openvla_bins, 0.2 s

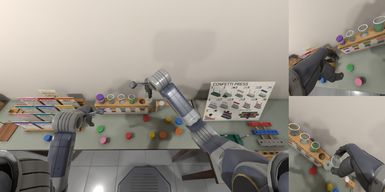R 25 -18 657, 0 62 79, -16 -78 61, 37, tips 15 19 124, 24 72 126, 6 72 125, -10 42 56, -22 42 51. L -286 127 614, 1 61 79, 37 73 -57, 49, tips 15 -14 125, 24 -79 126, 6 -79 125, -10 -40 66, -21 -39 59. Base. Head 0 52. Camera 1588, 0 -61 -79

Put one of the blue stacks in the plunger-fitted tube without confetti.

109 118 155 128 128 128 61 128 128 128 128 128 128 128 128 128 128 128 128 128 128 128 92 134 131 128 109 105 132 128 128 128 128 128 128 128 128 128 128 128 128 128 128 128 128 128 128 128 128
